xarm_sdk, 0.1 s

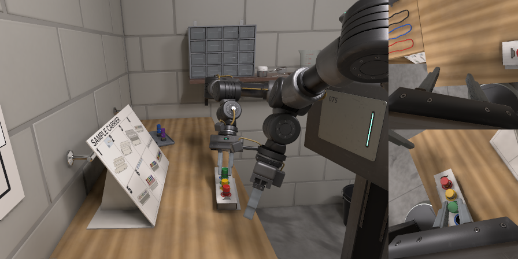R 469 -131 81, 26 48 -84, 88 -47 0, 21. L 499 106 102, 39 12 -91, -53 -78 -33, 63. Camera 767 584 483, -25 -92 -31, -96 27 -3
right.set_servo_cartesian([469.4, -131.3, 81.2, 179.9, -32.8, 61.7])
right.set_gripper_position(162)
left.set_servo_cartesian([499.2, 105.6, 101.8, -160.1, -14.2, -39.5])
left.set_gripper_position(485)

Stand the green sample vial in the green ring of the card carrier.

right.set_servo_cartesian([469.7, -131.4, 62.3, 179.8, -32.9, 61.7])
right.set_gripper_position(102)
left.set_servo_cartesian([499.2, 105.5, 101.8, -160.1, -14.2, -39.5])
